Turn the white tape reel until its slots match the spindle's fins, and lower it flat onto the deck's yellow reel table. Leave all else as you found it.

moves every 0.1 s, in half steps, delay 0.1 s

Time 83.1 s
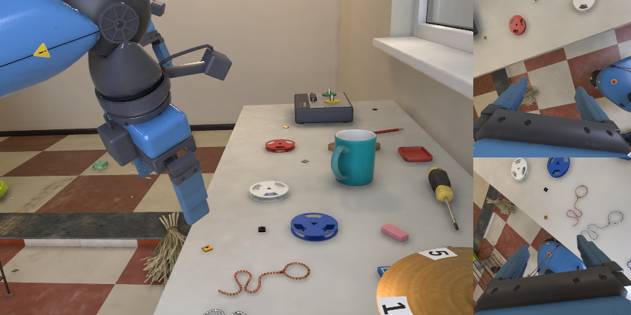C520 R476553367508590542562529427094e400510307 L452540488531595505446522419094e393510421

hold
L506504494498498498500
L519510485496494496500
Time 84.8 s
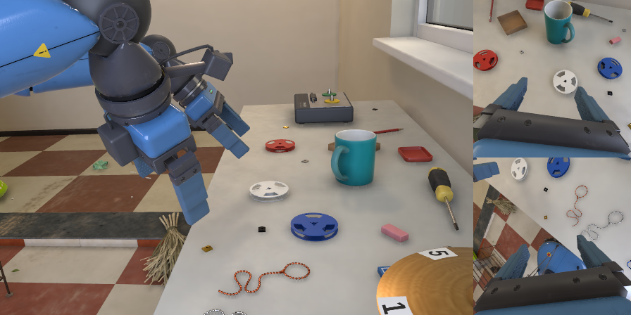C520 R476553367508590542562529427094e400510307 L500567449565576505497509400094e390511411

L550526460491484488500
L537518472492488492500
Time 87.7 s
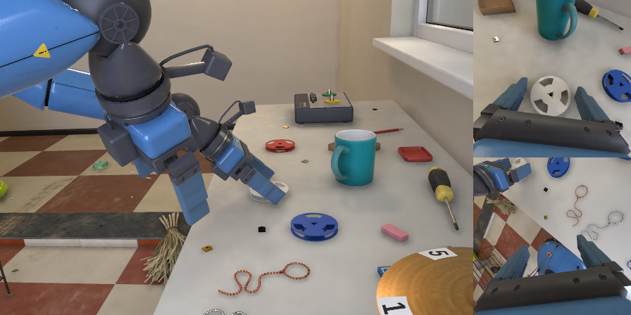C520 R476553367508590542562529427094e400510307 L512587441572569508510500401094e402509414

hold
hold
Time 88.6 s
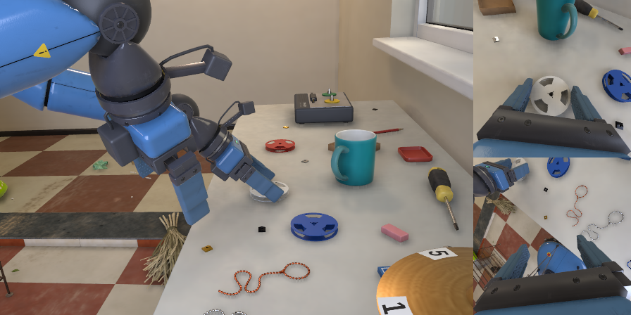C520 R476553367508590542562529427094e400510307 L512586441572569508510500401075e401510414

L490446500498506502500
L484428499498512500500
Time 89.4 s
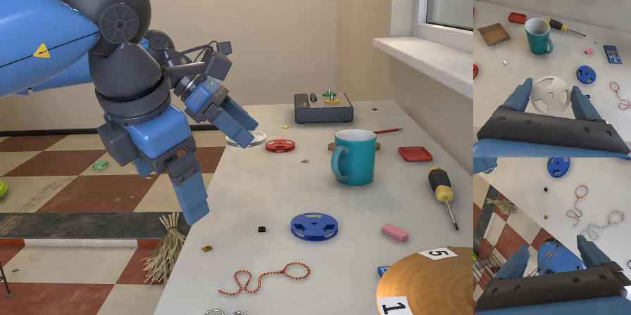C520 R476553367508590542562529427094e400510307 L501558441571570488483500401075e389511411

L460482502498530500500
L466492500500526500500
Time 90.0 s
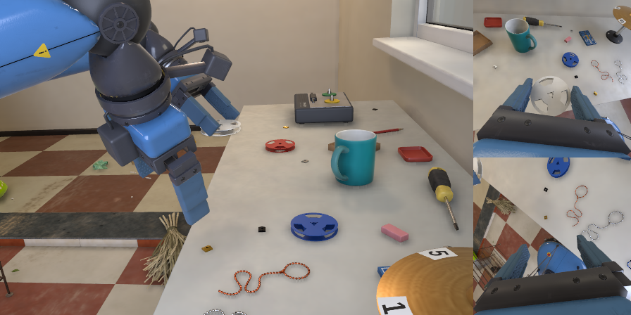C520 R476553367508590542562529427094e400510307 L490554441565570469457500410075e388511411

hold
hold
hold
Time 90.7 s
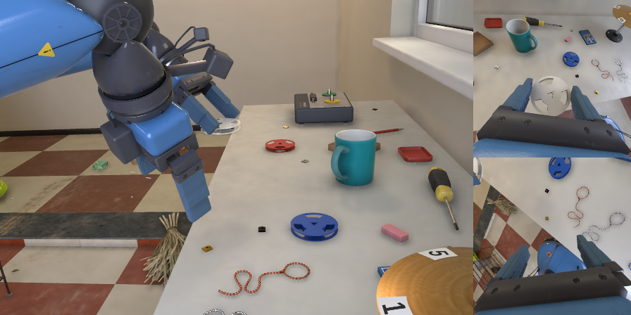C520 R477553371508590543562529427094e402510311 L491553445565570469457500410075e390511415

L504504506 B513532499
B515538499
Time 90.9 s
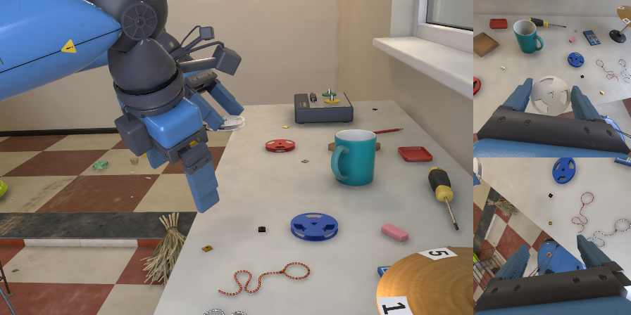C520 R479553376508590543562529427094e403510314 L493553450565570469457500410075e391511419

B517544500
B519549500
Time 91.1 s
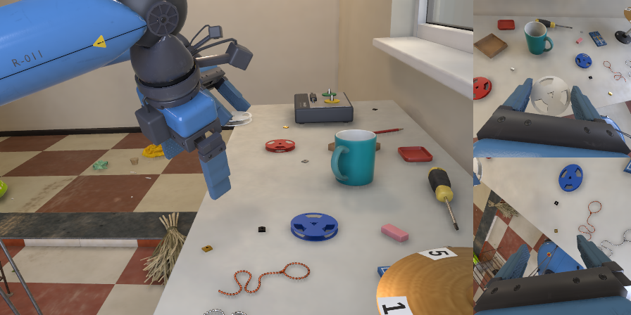C520 R483553385508590542562529427094e406510323 L497553459565570469456500410075e394511427

B522553499
B523557499
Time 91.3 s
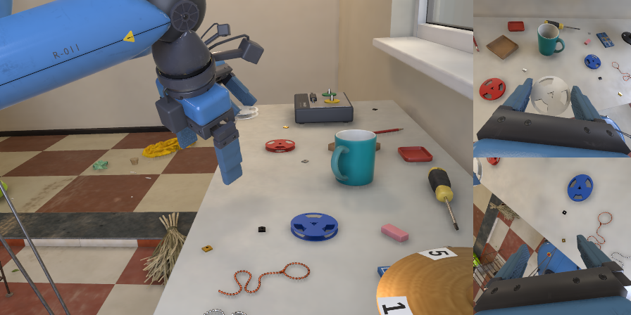C520 R487553396508590542562529427094e410510334 L501553470565570469456500410075e398511438

B524560500
B525562500
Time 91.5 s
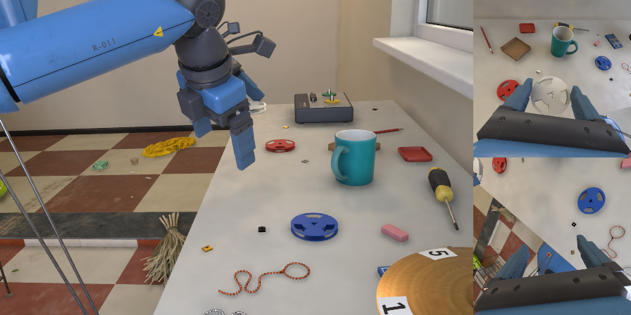C520 R492553409508590542562529427094e415510346 L506553483565570469456500410074e403511450

B526564499
B526565499
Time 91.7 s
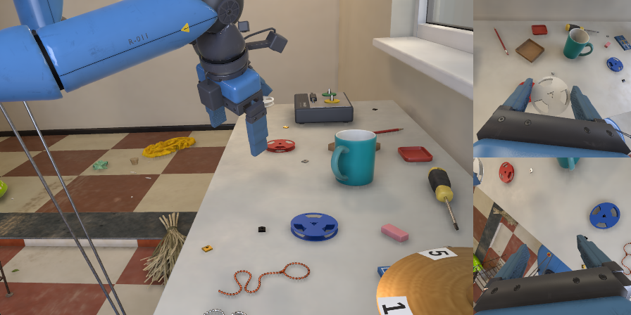C520 R499553427508590542562529427094e423510367 L513554501564570468456500410074e412511472

B526564499
B525563499
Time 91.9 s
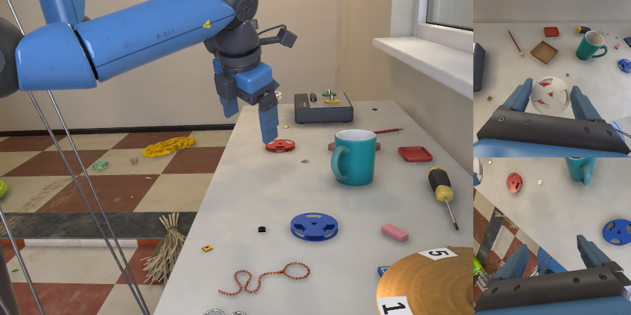C520 R504553442508590542562529427094e429510382 L519554516564570468456500410074e417511486

B524561500
B523558500
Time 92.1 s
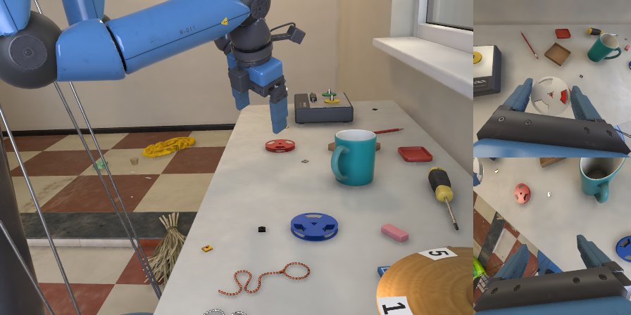C520 R510553455508590542562529427094e434510396 L524554529564570468456500410074e423511500

B522554499
B520551499
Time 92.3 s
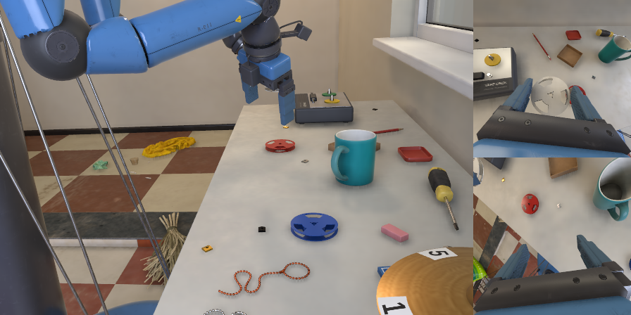C520 R513553465508590542562529427094e436510402 L528554539564570468456500410074e425511506

B518546500
B516540500
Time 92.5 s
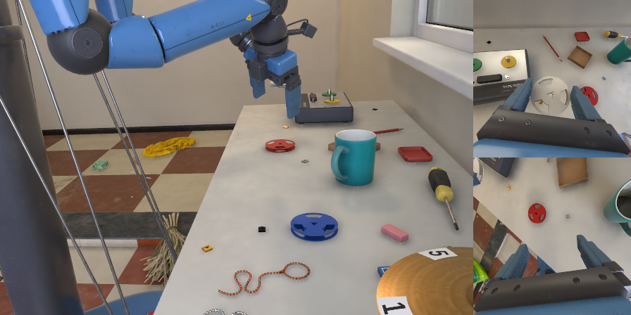C520 R518553476508590542561529427094e441510414 L532554550564570468456500410074e430511518

B514533500
R498498496 B511527499
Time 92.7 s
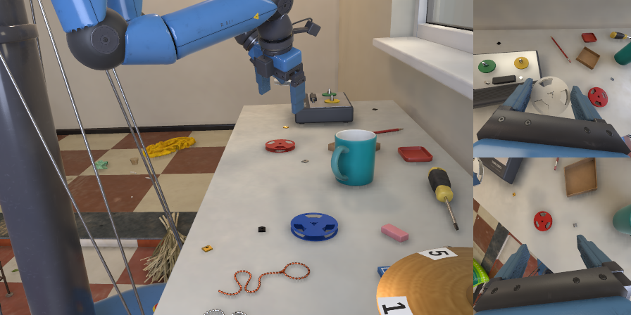C520 R521553485508590542561529427094e444510423 L536554559564570468456500410074e433511527

B508520499
B505513500
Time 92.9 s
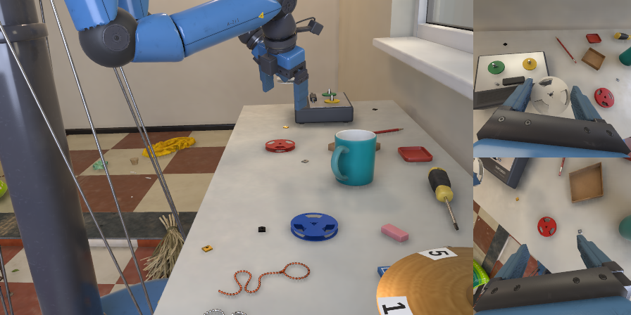C520 R523553490508590542561529426094e447510429 L538554564564570468456500410074e436511533

B502506501
hold
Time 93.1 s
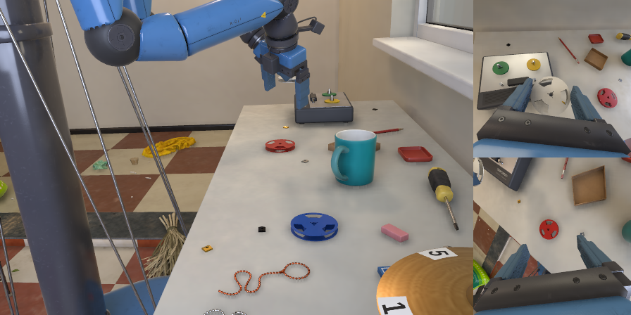C520 R524553492508590542561529427094e448510433 L539554566564570468456500410074e437511537

hold
hold
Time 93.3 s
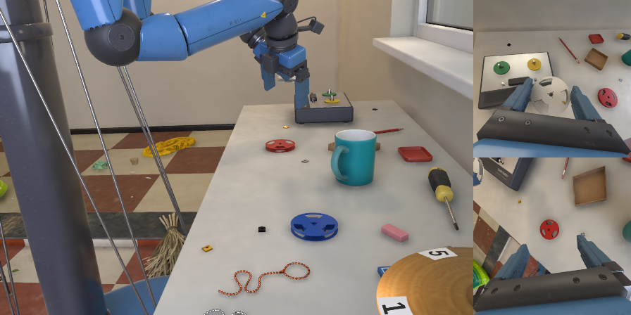C520 R524553492508590542561529427094e448510433 L539554566564570468456500410074e437511537

hold
hold
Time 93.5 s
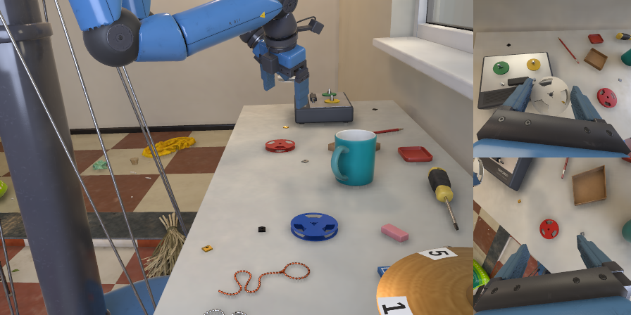C520 R524553492508590542561529427094e448510433 L539553566564570468456500410074e437511537

hold
hold
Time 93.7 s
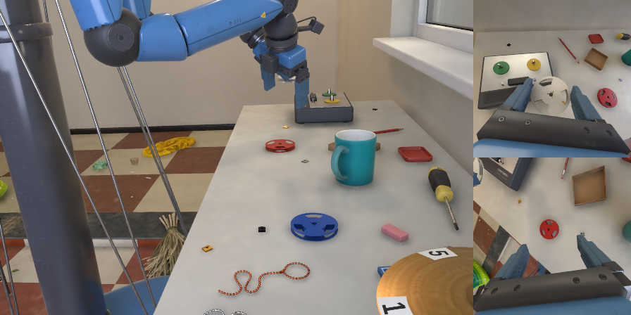C520 R524553492508590542561529427094e448510433 L539554566564570468456500410074e437511537

hold
hold
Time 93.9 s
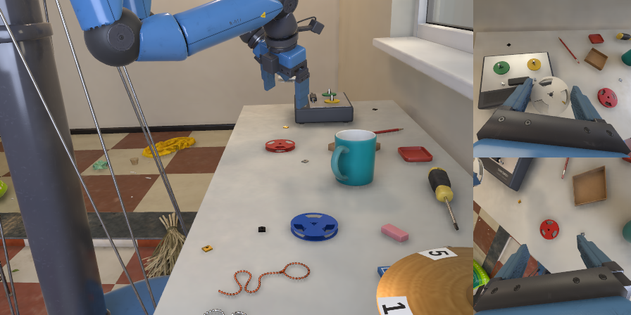C520 R524553492508590542561529427094e448510433 L539554566564570468456500410074e437511537

hold
hold
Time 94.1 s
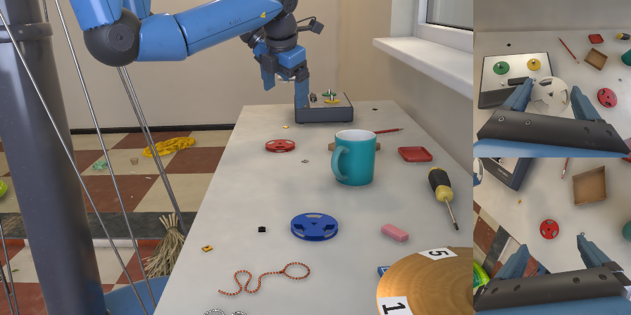C520 R524553492508590542561529427094e448510433 L539553566564570468456500410074e437511537

hold
hold
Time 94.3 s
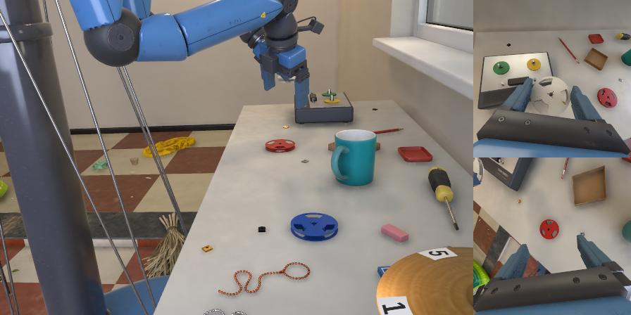C520 R524553492508590542561529427094e448510433 L539554566564570468456500410074e437511537

hold
L516500501
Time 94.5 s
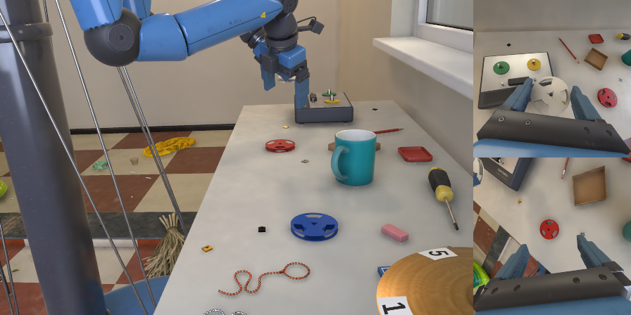C520 R524553492508590542561529427094e448510433 L539554566564570468456500410074e437511537

L538502502
L562506505
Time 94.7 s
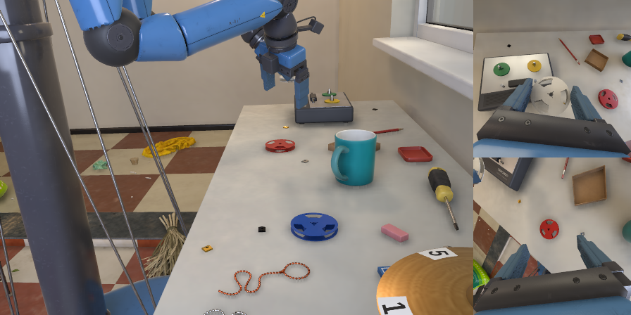C520 R524553492508590542562529427094e448510433 L543554566564570468456500410074e440511539

L580508506
L592508506500498500500
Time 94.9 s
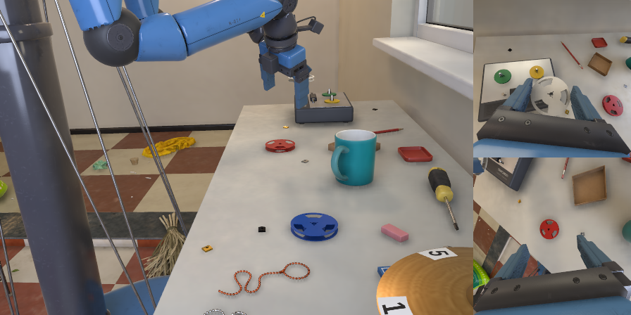C520 R524553492508590542562529427094e448510433 L549555567564570468456500410074e443511540

L594512506
L578522506
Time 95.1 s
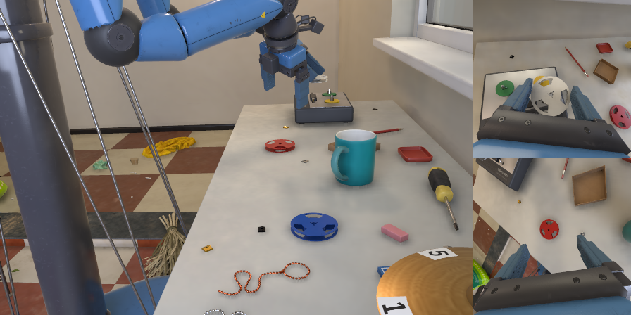C520 R524553492508590542561529427094e448510433 L560556567564570468456499410074e451509545

L554532502
L528538501
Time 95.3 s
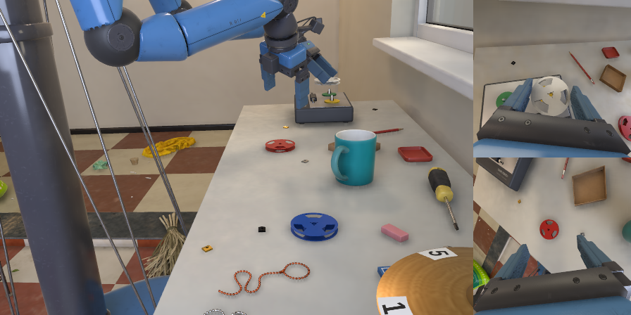C520 R524553492508590542561529427094e448510433 L568559568564570468456499410074e459506548

L510540502
L502530502
